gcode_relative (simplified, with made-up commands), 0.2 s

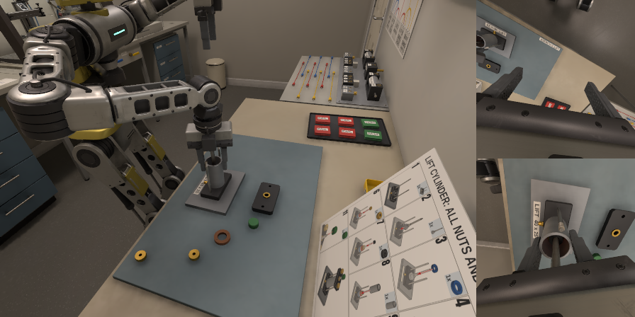R 432 -316 104, 0 0 -100, 99 10 0, 47. L 403 -26 359, 0 0 -100, 0 100 0, 110. Base. Camera 553 -843 526, -8 80 -60, 100 7 -5

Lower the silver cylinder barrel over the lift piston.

T1 G91 G1 X0.0 Y0.2 Z-0.6 A0.0 B0.0 C0.2 S68.4
